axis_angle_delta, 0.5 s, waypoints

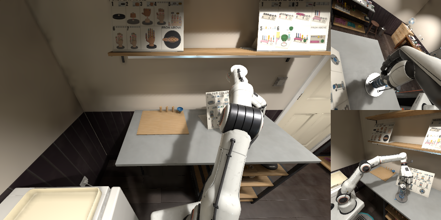R 496 -482 1106, -3 -3 -100, -74 -67 5, 14, tips 20 49 176, 35 82 178, 8 86 177, -14 61 80, -31 59 73. Base. Camera 29 139 1553, 81 -14 -57, -17 -99 0

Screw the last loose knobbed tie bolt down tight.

position: -0.1 0.1 0.0; rotation: 0.00 0.01 -1.00 7.6; gripper: 0.0; thumb: 0.9 2.6 -0.9; index: -0.3 -1.2 -0.4; middle: 0.0 -1.2 -0.5; ring: 0.0 0.0 0.0; little: 0.1 -0.1 0.0
base: 0.0 0.0 0.0
